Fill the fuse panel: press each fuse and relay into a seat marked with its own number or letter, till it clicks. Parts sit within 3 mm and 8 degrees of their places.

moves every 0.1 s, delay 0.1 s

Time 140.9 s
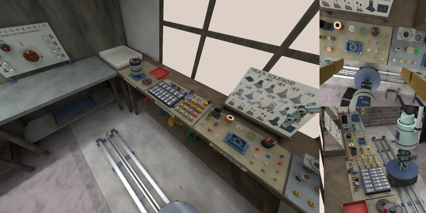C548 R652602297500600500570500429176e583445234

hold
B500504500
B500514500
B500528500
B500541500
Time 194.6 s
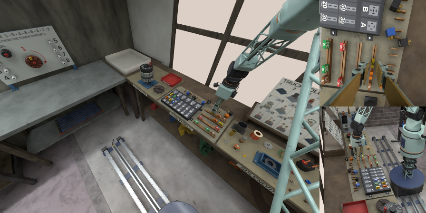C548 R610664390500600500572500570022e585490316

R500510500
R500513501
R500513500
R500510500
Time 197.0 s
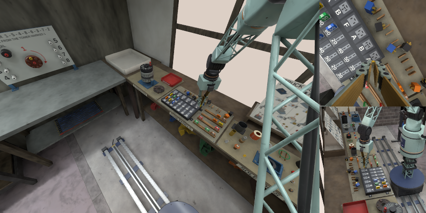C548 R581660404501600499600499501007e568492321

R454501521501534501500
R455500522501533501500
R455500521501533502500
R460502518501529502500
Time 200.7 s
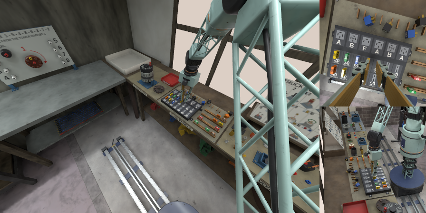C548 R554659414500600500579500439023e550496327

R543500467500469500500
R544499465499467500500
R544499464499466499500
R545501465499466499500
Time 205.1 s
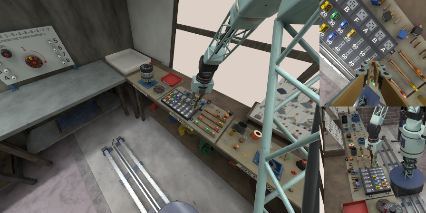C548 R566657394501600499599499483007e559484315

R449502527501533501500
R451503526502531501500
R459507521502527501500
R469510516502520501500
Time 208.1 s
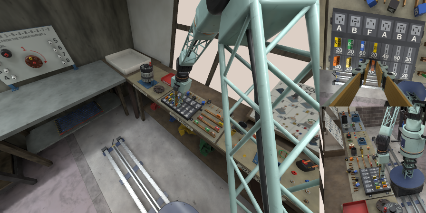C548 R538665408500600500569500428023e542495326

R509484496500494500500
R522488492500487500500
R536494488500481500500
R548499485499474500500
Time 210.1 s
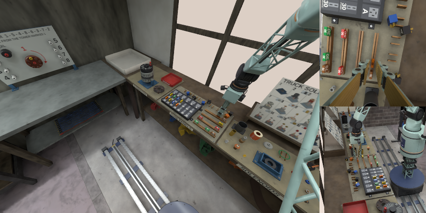C548 R618664382500600500572500570023e591488312

hold
R499505500
R499510500
R499513500
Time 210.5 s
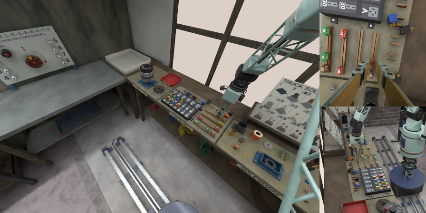C548 R618665382500600500572500570023e591489313

R500512500
R500510500
R500507500500500500478
R500503500
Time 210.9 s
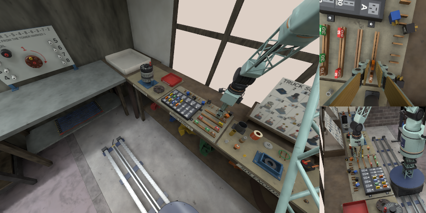C548 R618670382500600500572500569023e591492315

hold
hold
hold
hold
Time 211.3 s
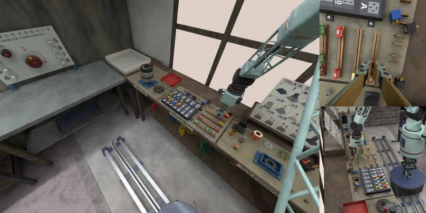C548 R618671382500600500572500569008e591492315

hold
R500495500
R500489500
R499482500
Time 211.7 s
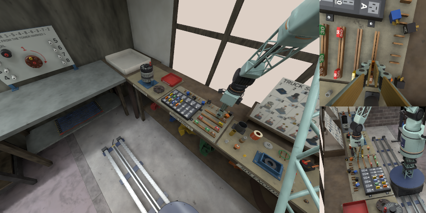C548 R618670382500600500572500569007e591491314

R498479501500501500500
R491480505499507500500
R481485509499514501500
R469494515499522500500
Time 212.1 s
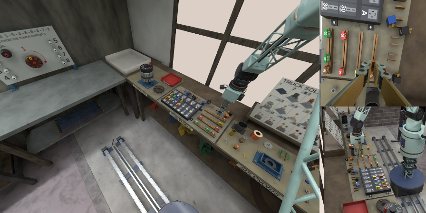C548 R615661383500600500577500564007e587486311

R461498519500528500500
R455500522500531500500
R454500522501533501500
R453501522501534501500
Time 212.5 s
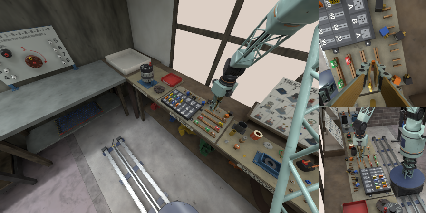C548 R601660390501600499594499533007e578487315

R453501522501534501500
R453500522501534501500
R453500522501534501500
R454500523501533501500
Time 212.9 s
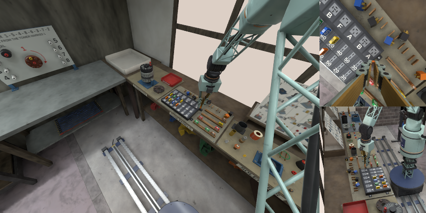C548 R580660399501600499598498482007e566490320

R454501522501533502500
R460501519501529502500
R468502515501523501500
R480504510501515501500
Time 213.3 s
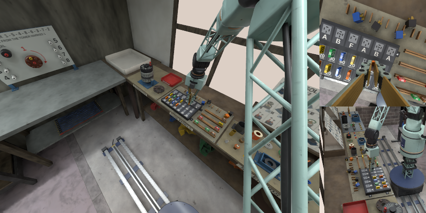C548 R561660409501600499579498439007e555494325

R491506505501507501500
R498505501
hold
hold
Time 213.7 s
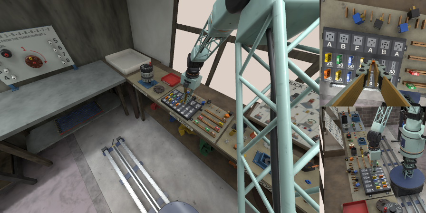C548 R555662411501600499570499428007e552496327

hold
R500502501
R500504501
R500506500
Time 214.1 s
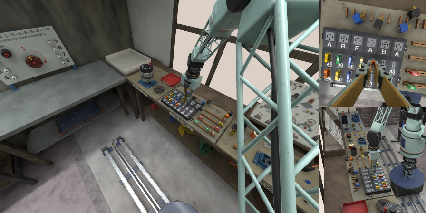C548 R556662411500600500570500428007e552496327

R500508500
R500510500
R500511500
R500512500
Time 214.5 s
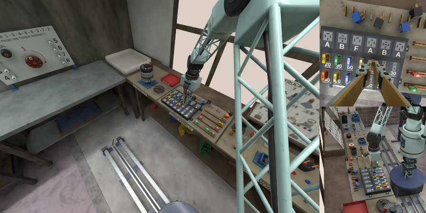C548 R556665412500600499570499428007e552498328

R500514500
R500513500500500500500
hold
hold
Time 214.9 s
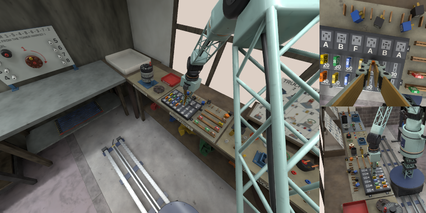C548 R556667412500600500570500428007e552499329

R500505500500500500500
R500501500500500500515
R500500500
hold
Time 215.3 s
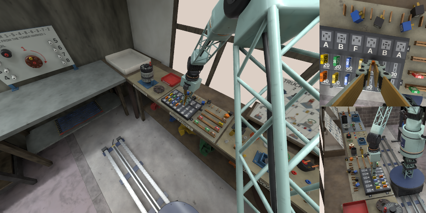C548 R556667412500600500570500428011e552498328

hold
R500498500
R500494500
R500490500
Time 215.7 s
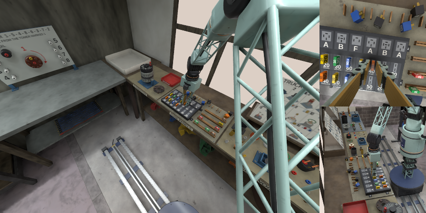C548 R556666411500600500570500428023e552498328

R500485500
R501484499500499500500
R504487495500493500500
R508494490500486500500
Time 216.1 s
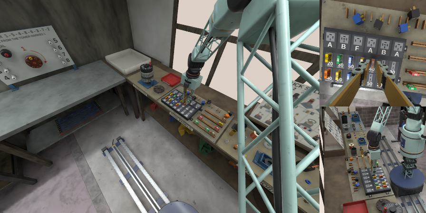C548 R556661411500600500570500429023e552495326

R512499484499478500500
R516500479499472500500
R519500476500468500500
R521499473500466500500
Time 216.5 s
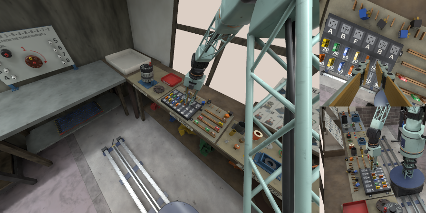C548 R561659405500600500588500453023e555491322

R520499473499465500500
R520500473499464499500
R520501473499464499500
R520500473499465499500
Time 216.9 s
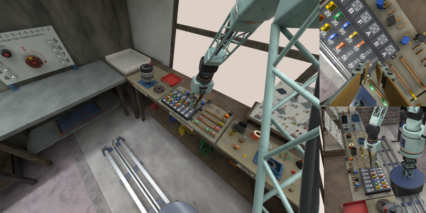C548 R569659393500600501600500504022e561485316

R520501474499466500500
R519502476499467500500
R516505480499472499500
R512510485499479499500
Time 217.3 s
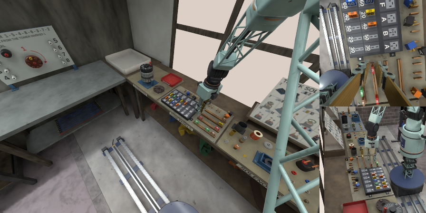C548 R579660381499600501582500557022e567481310

R506511491498488499500
R503509496499495499500
hold
hold
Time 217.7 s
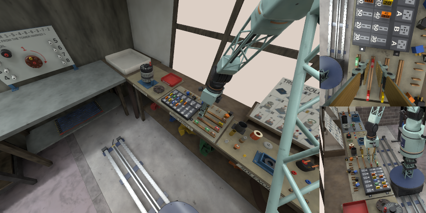C548 R581664378500600500572500570023e569482311

R500500500
hold
hold
hold
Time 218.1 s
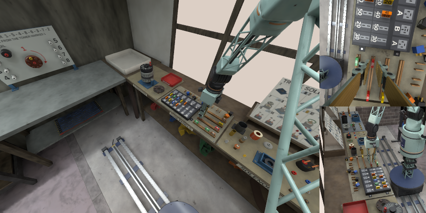C548 R581664378500600500572500569023e568482312

R500504500
R500509500
R500513500
R500513499
R500511500
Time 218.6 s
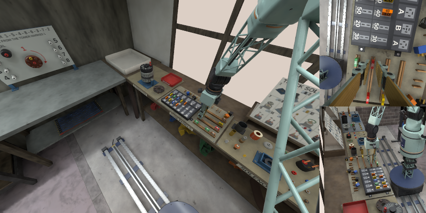C548 R581667378500600500572500569023e569484314

R500507500500500500478
hold
hold
hold
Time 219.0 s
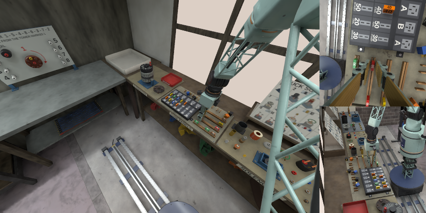C548 R581671378500600500572500569016e569486316

hold
hold
R500499500
R501495500
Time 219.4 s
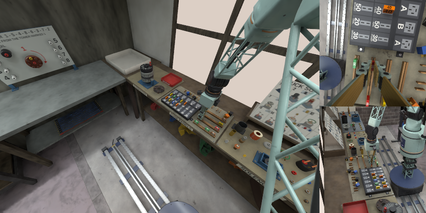C548 R581670378500600500572500569007e569486316

R500489500
R500482500
R499479501500501500500
R495481504499507500500
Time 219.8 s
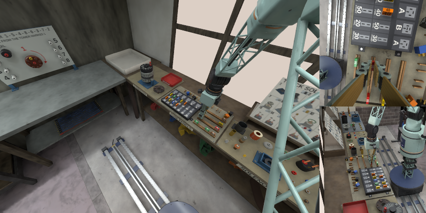C548 R581665378500600500572499569007e568482312

R489486507499514500500
R482493512500521500500
R477498515500528500500
R473500517500532500500
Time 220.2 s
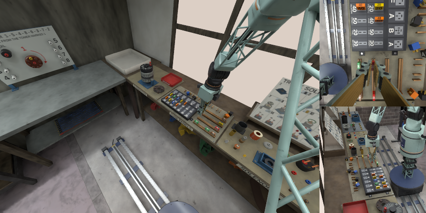C548 R577660381500600500584500554007e565481311

R471500518500534501500
R471500518501535501500
R471501519501536501500
R471501518501536501500
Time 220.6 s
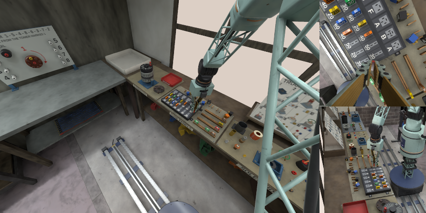C548 R565660388501600499600499506007e558483315

R472500518501535501500
R473500517501534501500
R474500517501533501500
R478502515501528500500
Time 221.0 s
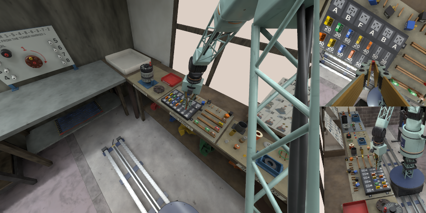C548 R553660396500600499589499455007e550487318

R483503511501521500500
R490505506501512501500
R496505502501505501500
R499504500
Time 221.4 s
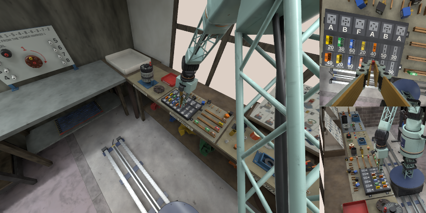C548 R545661401501600499570499429007e546490321

hold
hold
hold
R500501501
R500503501
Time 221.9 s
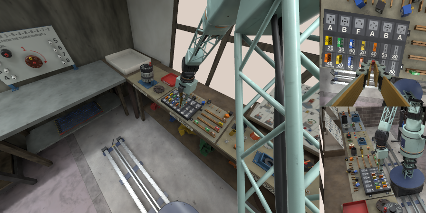C548 R545662401500600500570500428007e546490321

R500506501
R500508500
R499510500
R500512500
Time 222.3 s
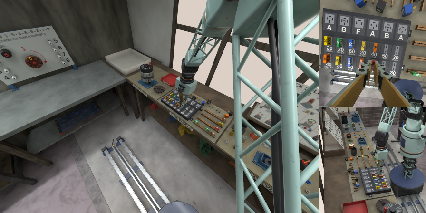C548 R545664401500600500570500428007e546491323

R500513500
R500513500
hold
hold
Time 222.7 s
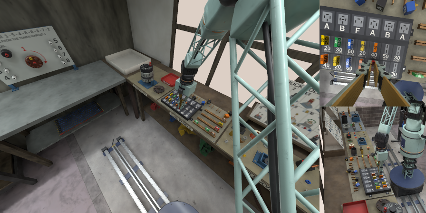C548 R545667401500600500570500428007e546493324

R500505500
R500500500500500500515
R500499500
hold
hold
